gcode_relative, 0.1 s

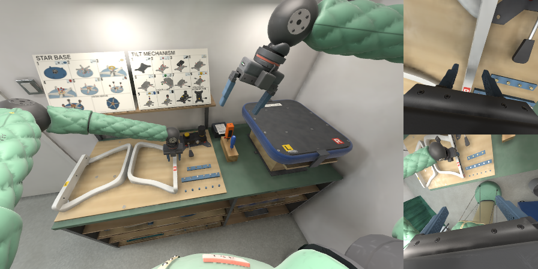R 491 -163 1311, -1 34 -94, 3 -94 -34, 110. L 677 113 829, -1 7 -100, 6 -100 -7, 55. Base. Head -6 43. Camera 146 -10 1532, 72 -7 -69, -10 -100 0

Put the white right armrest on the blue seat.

T2 G91 G1 X0.1 Y0.5 Z-8.4
